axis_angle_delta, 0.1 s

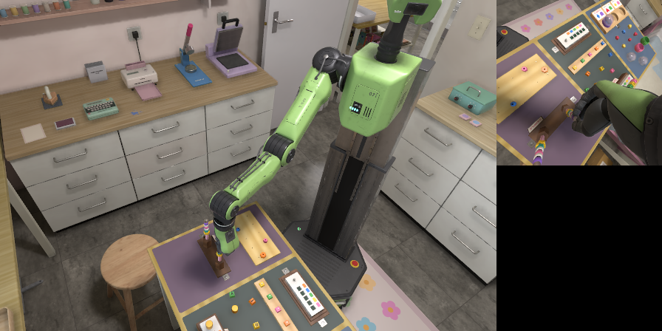R 623 -189 951, -4 -57 -82, 17 80 -57, 9, tips 15 36 124, 24 59 125, 6 61 125, -10 41 60. Base. Camera 1085 235 1925, -58 -42 -70, -62 79 5

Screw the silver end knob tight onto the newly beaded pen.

position: 0.0 0.0 0.0; rotation: 0.09 -0.12 -0.99 25.8; gripper: 0.0; thumb: 0.1 0.5 -0.2; index: -0.1 -0.2 -0.1; middle: 0.0 -0.3 -0.1; ring: 0.0 0.1 -0.2
base: 0.0 0.0 0.0
